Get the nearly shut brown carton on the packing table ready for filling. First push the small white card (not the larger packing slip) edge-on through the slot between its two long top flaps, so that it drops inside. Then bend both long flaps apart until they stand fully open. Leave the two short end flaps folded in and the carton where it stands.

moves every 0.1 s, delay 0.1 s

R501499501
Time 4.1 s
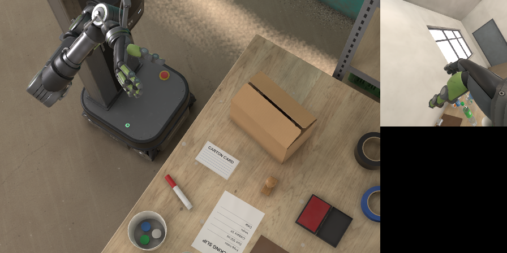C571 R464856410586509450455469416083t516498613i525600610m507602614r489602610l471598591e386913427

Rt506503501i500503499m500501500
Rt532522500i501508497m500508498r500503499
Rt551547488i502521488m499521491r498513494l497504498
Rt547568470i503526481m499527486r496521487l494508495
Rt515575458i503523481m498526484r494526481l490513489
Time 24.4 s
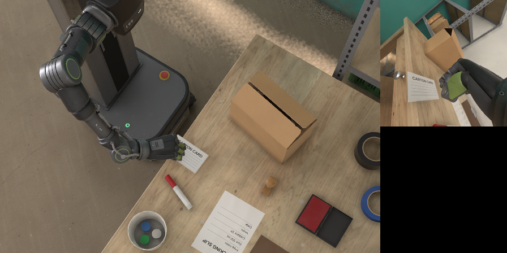C571 R476985401547588493585457530000t523546576i521553610m506550570r488546564l473544558e399898431

hold
R508508499504504499500
R516516496508508497500
R520521494510510496500
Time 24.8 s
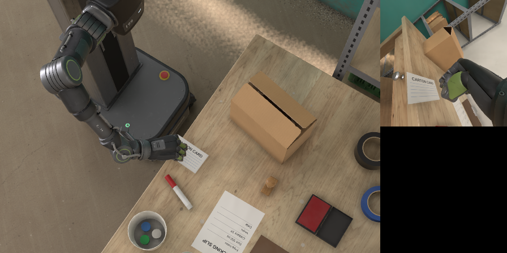C571 R478987401547588495586455525000t523546576i521553610m506550570r488546564l473544558e399899430

R519520494510510495500
R519520495510510495500
R518519496509510495500e499530489
R511512497506507497500e498521493
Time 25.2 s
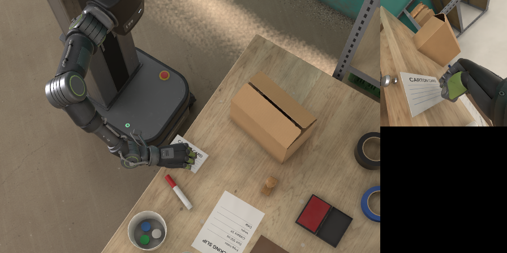C571 R486995398553585500585448507000t523546576i521553610m506550570r488546564l473544558e400911424

R504504499
hold
hold
hold
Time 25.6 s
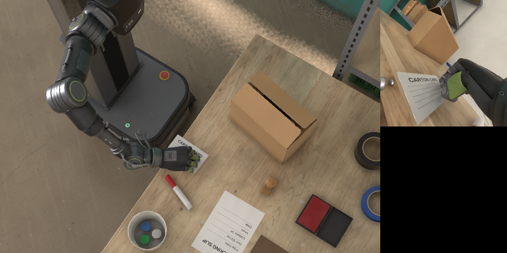C571 R488997398554584501584446501000t523546576i521553610m506550570r488546564l473544558e400916422

hold
hold
R500500500
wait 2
R500499501
hold
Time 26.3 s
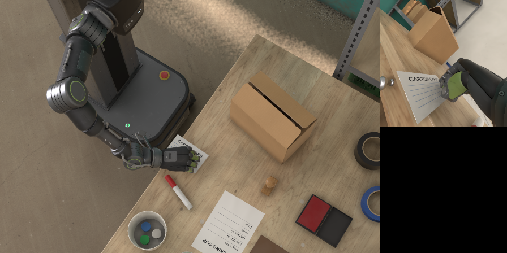C571 R488997397554584501584446501000t523546576i521553610m506550570r488546564l473544558e400916422

hold
R500500501
R500502502
R500504502
R500505502
R500505501
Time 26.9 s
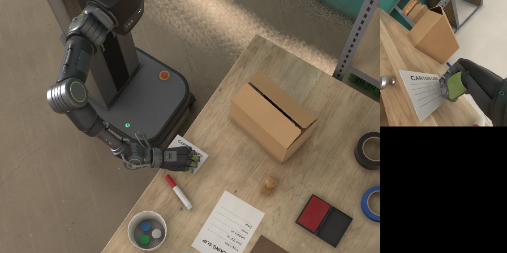C571 R488999398554584501584446501000t523546576i521553610m506550570r488546564l473544558e400917422

R500505501
R500506501
R500499501
hold
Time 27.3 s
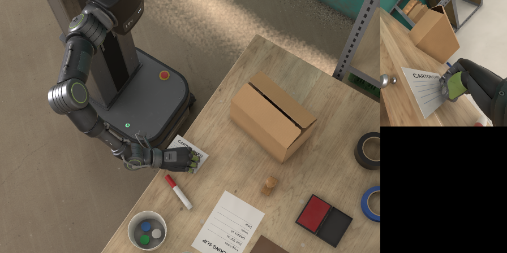C571 R488999398555584501584445501000t523546576i521553610m506550570r488546564l473544558e400918421

hold
hold
hold
hold
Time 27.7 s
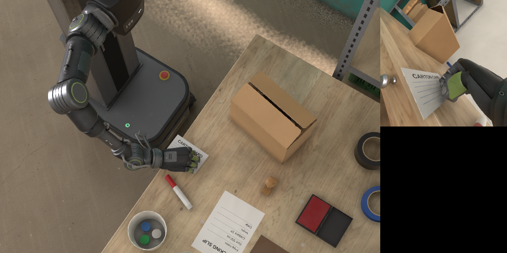C571 R488999398554584501584446501000t523546576i521553610m506550570r488546564l473544558e400918422

R500501501
R500503501
R497502502
R493502503
R489502503i500498499
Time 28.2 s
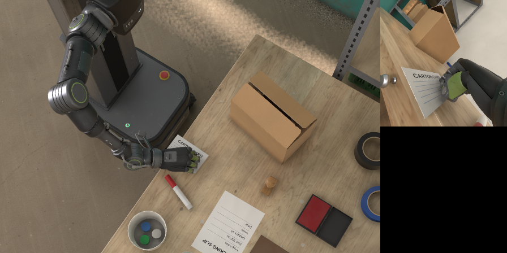C571 R487999398554584501584446501000t523546576i521554610m506550570r488546564l473544558e400918422

R487501503
R486501503i500497499
R486501503i500499500
R488501503
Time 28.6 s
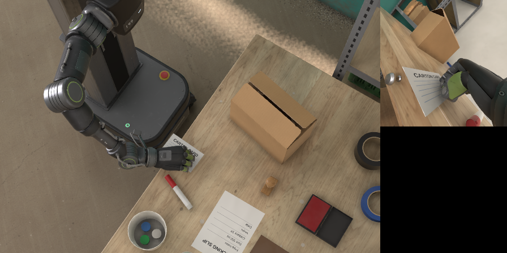C571 R483999399555584501584445501000t523546576i520555610m506550570r488546564l473544558e397917422

R490501503i500496499
R494501502i501495498
Ri501494498
hold
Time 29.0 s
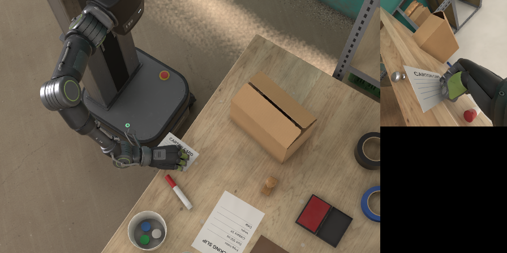C571 R479999400555584501584445501000t523546576i520555610m506550570r488546564l473544558e395916423

Ri500497499
Ri500496498
Ri501496498
hold
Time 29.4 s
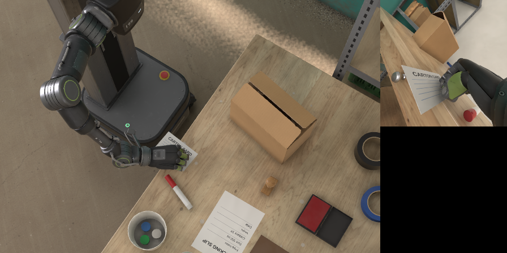C571 R479999400555584501584445501000t523546576i521553610m506550570r488546564l473544558e395916423

Ri500499499
Ri500499500
R500497501i500496498
R500486501i500499500e497490504
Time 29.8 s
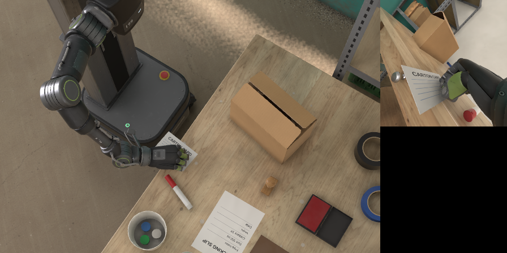C571 R479999400555584501584445501000t523546576i521553610m506550570r488546564l473544558e395915423

R499471503i500498499e496478509
R495459506i500500501e501462517
R493462506i500501501e508462517
R495479503
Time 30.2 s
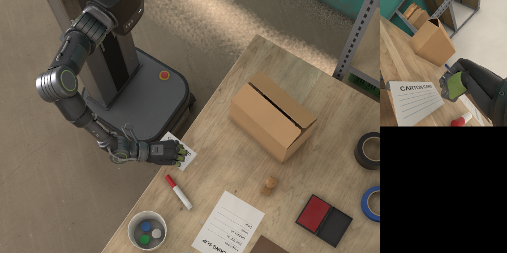C571 R477988401554584501584446501000t523546576i521551609m506550570r488546564l473544558e395907427

R499494501
hold
hold
hold
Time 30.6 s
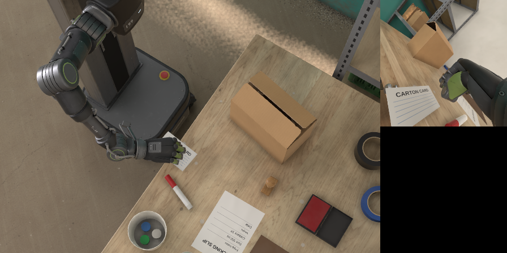C571 R477985401554584501584446501000t523546576i521553610m506550570r488546564l473544558e396901430

Rt500500506i499507502m500500504
Rt498493523i499522504m499503520
Rt495471536i502537502m499521538
Rt494458531i504538498m500542538l501500500
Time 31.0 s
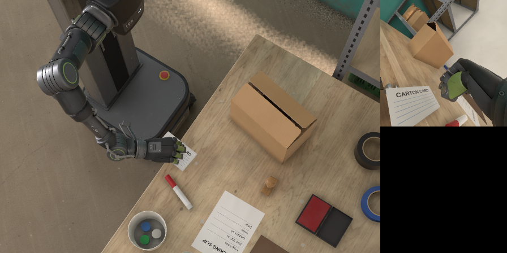C571 R477985401554584501584446501000t522544588i520565613m505550582r488546564l473544558e396901429

Rt495459518i504527497m501545525
Rt498473504i504516496m501536507
Rt499487500
Rt500494499m501508499
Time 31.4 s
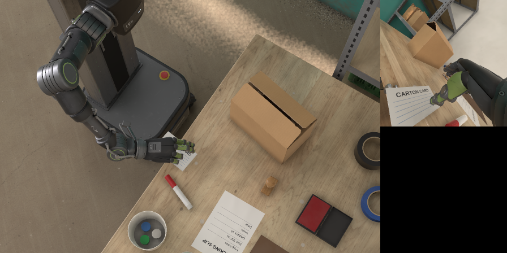C571 R477985401554584501584446501079t516502614i525597611m506597615r488546564l474544558e396901429

R500499501499499500500t500501500i501496501m500497500
R498499502494496499500t500508499i500491502m500489500e504497501
R495498503487493498500t500511500i500487503m500487501e509495502
R492498504479489496500t500510500i500487502m500488500e514491504
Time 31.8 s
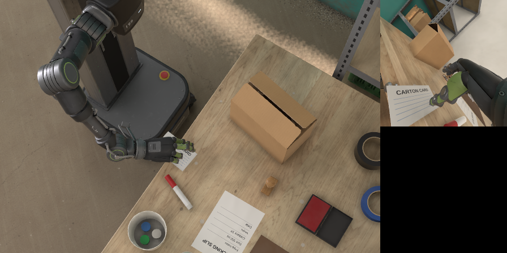C571 R476985401555584498583445507072t516504614i525589613m507594614r488546564l474544558e397901430

R490497505473485495500t500512500i500489501m500488500e518491504
R489498506470483494500t500511500i500496501m500489500e513493504
R488498505469483494500t500510500i500496500m500495500e511495503
R487499504469483494500t500509500m500495500e506497502
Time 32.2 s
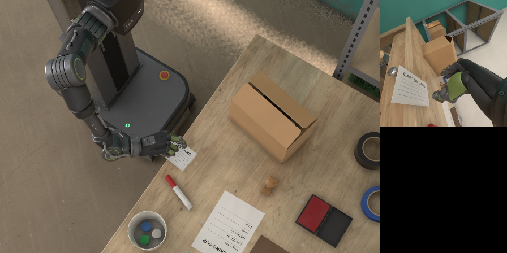C571 R472984402563575480575450544046t516517614i525578614m507580614r488546564l474544558e402897431

R487499504468483494500t500503499i500496500
R487500505469483494500t501518496i500492500m500488498r500500498l500500498e502499501
R486501504469483495500t500502500i500502500m500498500r500501500l500501500e507498501
R485503504469483495500r500500501
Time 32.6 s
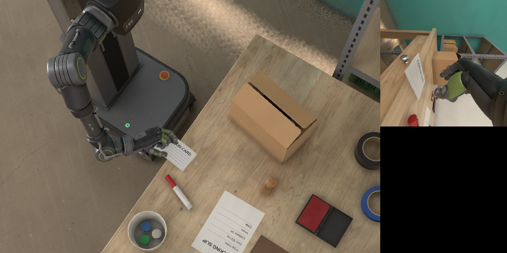C571 R467983404574558466557472577028t517528612i525571614m507573614r488546563l474544557e404896432

R484504503469483495500r500500501l500500501
R483505504469482494500e500502499
R482506503469482494500m500501500e506502499
R482507503469483494500
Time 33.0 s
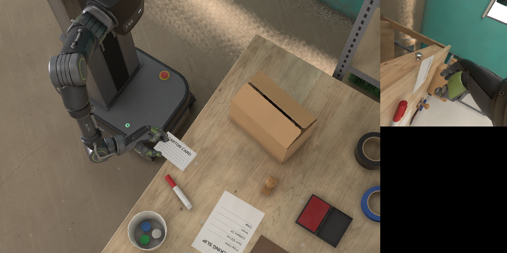C571 R460985405586536465534507594035t516524613i525576614m507576614r488546564l474544558e404896432

R483508503469483494500
R483509503469483494500
R484509502469483495500
R487510501468483495500
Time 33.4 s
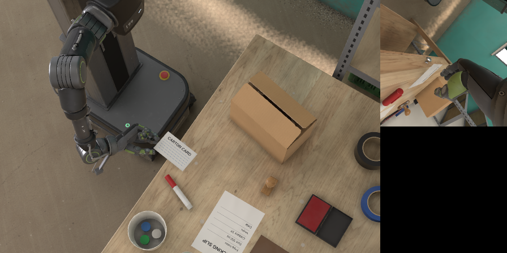C571 R453988406596516476514546588036t516524613i525576614m507576614r488546564l474544558e404897431

R491511501469483494500e501505496
R493512501469483494500e502506495
R495513500469483494500
R498513499469483494500
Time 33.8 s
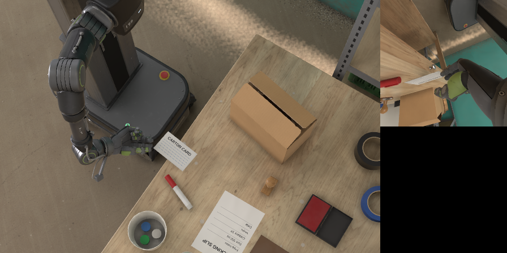C571 R449992407600502496501579562036t516524613i525576614m507576614r488546564l474544558e403899430

R500514499469483495500
R502514500469483495500
R503513499470484495500
R502511499475487495500
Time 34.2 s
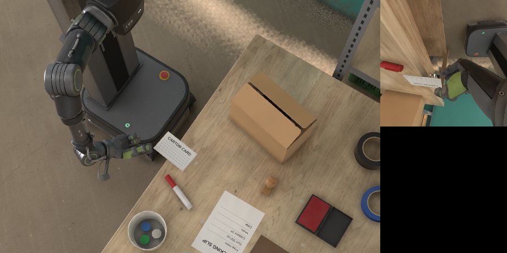C571 R449998407598498520497597522036t516524613i525576614m507576614r488546564l474544558e400902428

R501508500482490497500
R500504501490495498500
hold
hold
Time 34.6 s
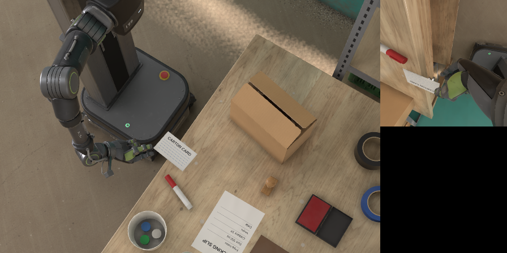C571 R449999406595500532500600500036t516524613i525576614m507576614r488546564l474544558e397905427

R501499501500500501500
hold
hold
hold
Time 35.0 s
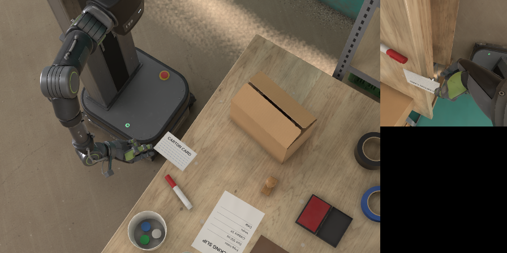C571 R450999407595501532499600500036t516524613i525576614m507576614r488546564l474544558e397905427

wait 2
R508500505t500506500i500497500m500495500
R516500509
R521500511m500495500e499501500
R521499511t500503500i500496500m500496500
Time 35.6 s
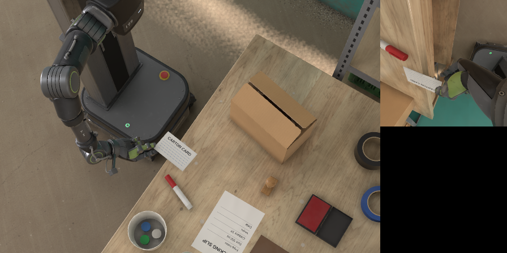C571 R454999409595501532499600500028t516528613i525574614m507572614r488546564l474544558e397905427

R521499510t500502499i500499500m500499499
R520499510t501508498i500496500m500496499r500500499l500500499
R513500507t500501500i501500500m500499500r500500499l501500500
Rt500506499i500497500m500496500l500500499
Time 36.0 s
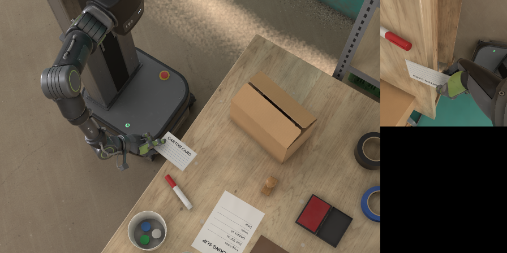C571 R462999412595501532499600500020t517533612i525571614m507569614r488546563l474544558e398905427

Rt501511496i500494499m500494498r500500498l500500498
Rt500497501i500499500m500501500r500500501l500500501
Rl500500501
Rt501503501i500495499m500496500
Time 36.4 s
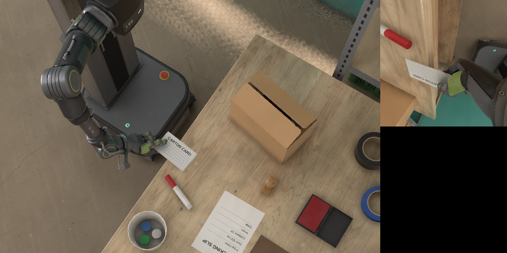C571 R462999412595501531499600500013t517537612i525567613m507566613r488546563l474544557e398905427

Rt500503501m500496500
Rt500503501m500496500
Rt500503501i500496499m500496500
Rt501505500i500497499
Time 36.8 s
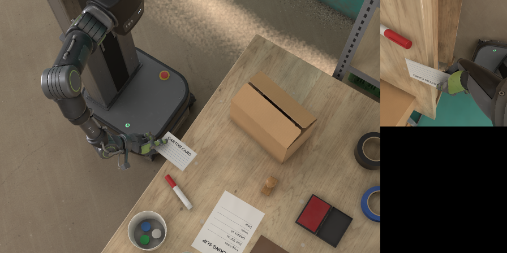C571 R462999412595501532499600500009t517537614i525562612m507563614r488546564l474544558e398905427

Rt502508499i499497500m500496500
Rt502509498i499497499m500496500
Rt501506498i499497499
Rt502509497
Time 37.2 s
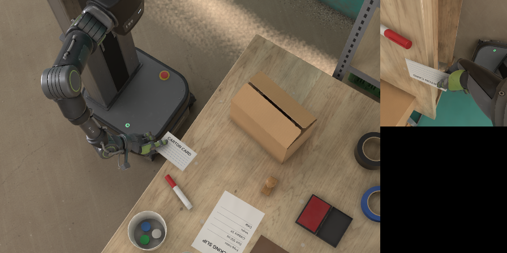C571 R462999412595501532499600500000t518543613i525559612m507559614r488546564l474544558e398905427

Rt502510496i500497499m499496499
Rt503513495m499496500
Rt503515494
Rt503515494i500497499
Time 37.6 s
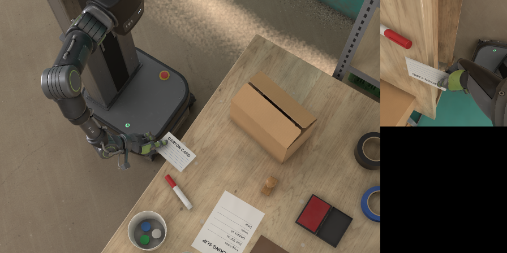C571 R462999412595501532499600500000t519545613i525559612m506559615r488546564l474544558e398905427

R500498500m499495498
R500490500502502500500
R501479501505504501500
R503463502509507501500
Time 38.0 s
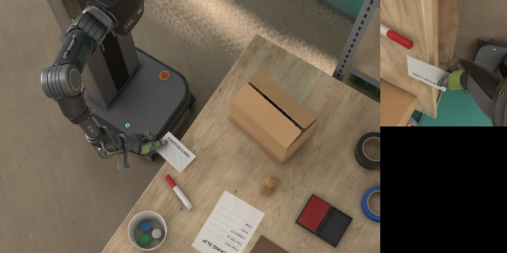C571 R462999412595500530499600502000t519546612i526561612m505559615r488546564l474544558e398904428

R506451503512510502500e521460528
R514444505516513503500e538456538
R523442506519515503500e551459546
R532443507521517503500e555468553
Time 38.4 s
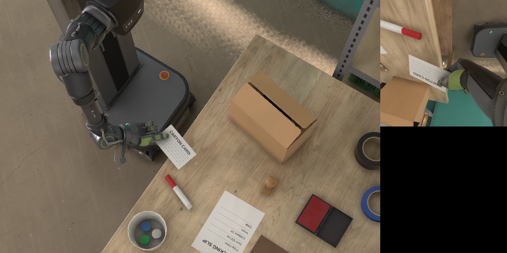C571 R466979413599499515497598520000t520547612i526561612m505559615r488546564l474544558e407889438

R536444507523519503500e554478558
R538444508524519503500e549488562
R539444508524519503500e532493558
R540444508523519503500e513495550
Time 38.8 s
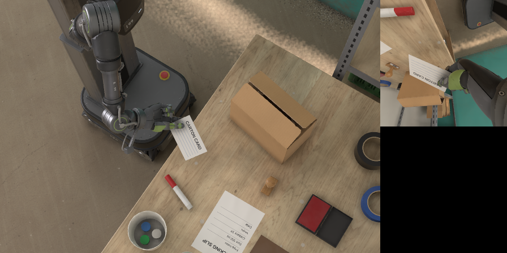C571 R480957414599504489502586550000t520547612i526561612m505559615r488546564l474544558e429878462

R539445508523519502500e503496541
R540447508524519502500
R542453508524519503500
R545459508524519504500e497499513
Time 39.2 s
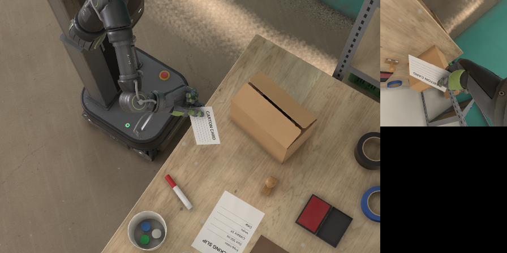C571 R496936416593515466516566573000t520547612i526561612m505559615r488546564l474544558e433877480

R547464507523519504500e493497501
R549469507523519503500e497498493
R551475507524519503500e504501488
R554483507524519503500e512506484
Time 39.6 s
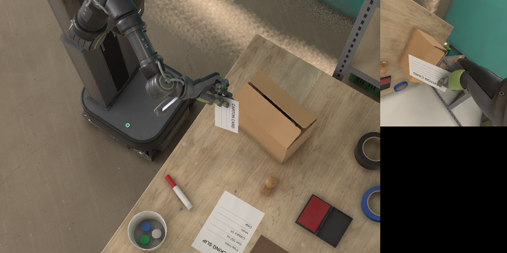C571 R515922418580534450535542584000t520547612i526561612m505559615r488546564l474544558e432876483

R556487507524520503500e519510482
R558490507523520503500e526516481
R557492506523519503500e531521479
R552497506520516503500e531526478
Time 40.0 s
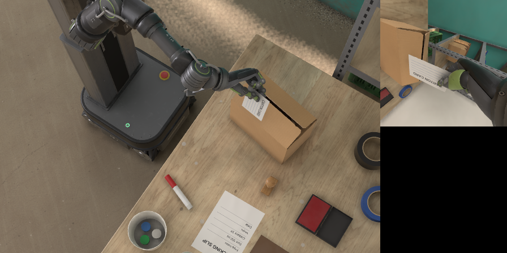C571 R538917420563555445556516581000t520547612i526561612m505559615r488546564l474544558e440880477

R546501504517514502500e530529479
R534505503511510501500e524526484
R522506502506506500500
R510504501
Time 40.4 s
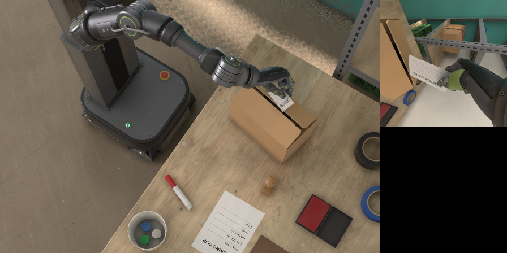C571 R554918422552568448569502572000t520547612i526561612m505559615r488546564l474544558e451891469

R502501501
R499500500500500500500
hold
hold
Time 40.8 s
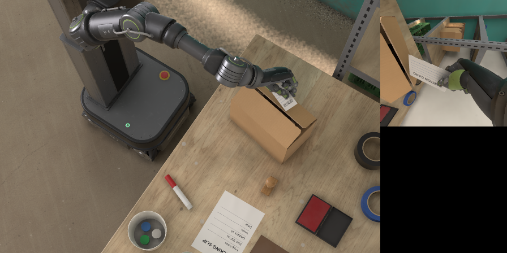C571 R556919422552569449570501571000t520547612i526561612m505559615r488546564l474544558e453894467

R499499501
hold
hold
hold
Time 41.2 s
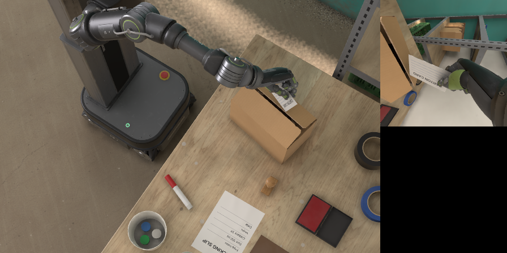C571 R556919421551569449570501571000t520547612i526561612m505559615r488546564l474544558e453894467

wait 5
R499498501
hold
hold
hold
R498500499499496498500
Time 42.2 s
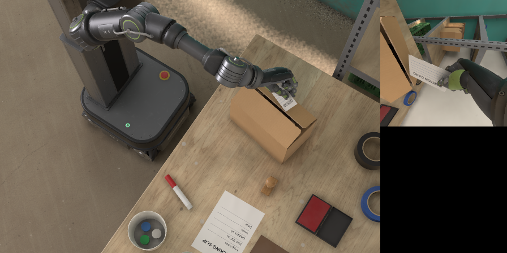C571 R556919421551569449570501571000t520547612i526561612m505559615r488546564l474544558e453894467

R497501498498492497500
R497501496498490497500
R497502496498490497500
hold
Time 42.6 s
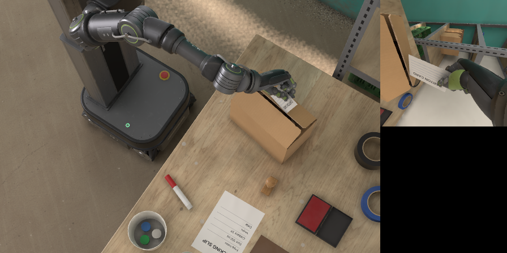C571 R555920420559566453562500578000t520547612i526561612m505559615r488546564l474544558e452894464

hold
hold
hold
hold
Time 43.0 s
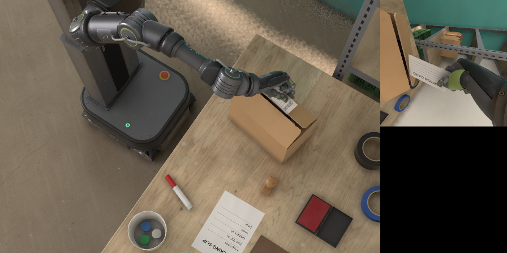C571 R555920420561565455559500580000t520547612i526561612m505559615r488546564l474544558e452894462

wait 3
R499500502500499501500
R499502502
R499505501
R499506502
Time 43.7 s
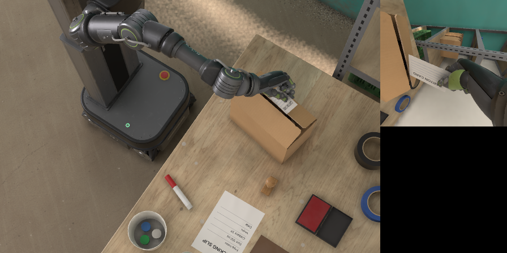C571 R555920420561565455559500581000t520547612i526561612m505559615r488546564l474544558e452895462

R499507503
R498508503499500500500
R498510503
R497513503
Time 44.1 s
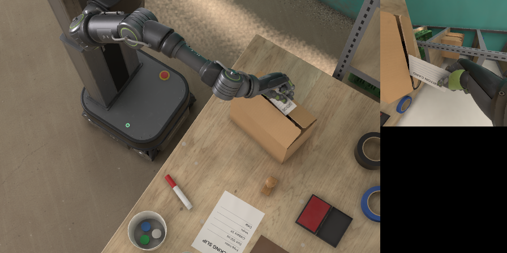C571 R555924420561565455559501581000t520547612i526561612m505559615r488546564l474544558e452894463

R496521505
R495527505
R495529506
R495528505
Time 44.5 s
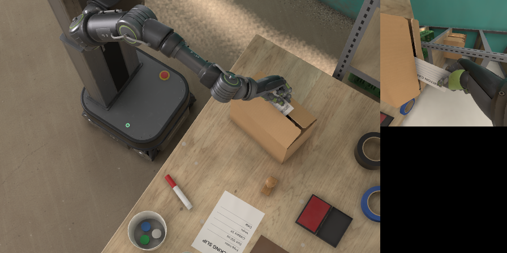C571 R554932421561565455559501581000t520547612i526561612m505559615r488546564l474544558e451892464

R496525505
R496519504
R497511503
hold
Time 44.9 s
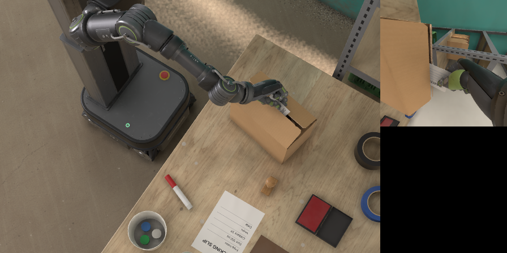C571 R552942423561565455559501581000t520547612i526561612m505559615r488546564l474544558e451892464

hold
hold
Rt499500500i500498500m500498499
Rt501500500i500499500m500499500
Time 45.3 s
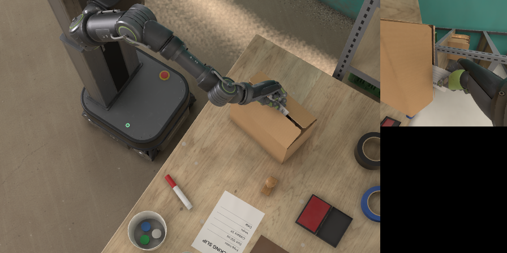C571 R552943423561565455559501581000t520547612i526561612m505559615r488546564l474544558e451892464

Rt500499500i500501500m500501500
Rt500500499i500502500m500502500
Rt500499499i500503500m500503500
Rt500498499i500503500m500504500
